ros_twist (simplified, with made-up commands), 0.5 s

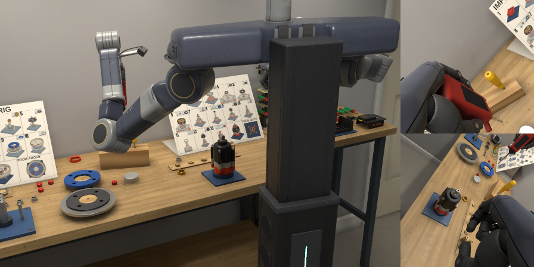R 477 -189 306, -1 -1 -100, -9 100 -1, 7, tips 18 31 106, 18 63 108, 6 44 74, -10 40 66, -21 39 59. L 527 355 327, 7 -1 -100, -99 14 -7, 35, tips 16 -20 124, 22 -70 125, 4 -70 125, -12 -67 121, -28 -66 109. Base. Camera -989 464 743, 91 -23 -36, -26 -97 -2

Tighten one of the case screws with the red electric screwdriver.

right_twist: {linear: {x: 0.000, y: -0.001, z: 0.000}, angular: {x: 0.00, y: 0.00, z: 0.00}}
right_gripper: {position: 0.007}
right_thumb: {thumb_x: 0.000, thumb_y: 0.000, thumb_z: 0.000}
right_index: {index_x: 0.000, index_y: 0.000, index_z: 0.000}
right_middle: {middle_x: 0.000, middle_y: 0.000, middle_z: 0.000}
right_ring: {ring_x: 0.000, ring_y: 0.000, ring_z: 0.000}
right_little: {little_x: 0.000, little_y: 0.000, little_z: 0.000}
left_twist: {linear: {x: -0.110, y: -0.191, z: 0.001}, angular: {x: 0.00, y: -0.01, z: -0.23}}
left_gripper: {position: 0.021}
left_thumb: {thumb_x: 0.000, thumb_y: 0.000, thumb_z: 0.000}
left_index: {index_x: 0.000, index_y: 0.000, index_z: 0.000}
left_middle: {middle_x: 0.000, middle_y: 0.000, middle_z: 0.000}
left_ring: {ring_x: 0.000, ring_y: 0.000, ring_z: 0.000}
left_little: {little_x: 0.000, little_y: 0.000, little_z: 0.000}
cmd_vel: {linear: {x: 0.000, y: 0.000}, angular: {z: 0.000}}
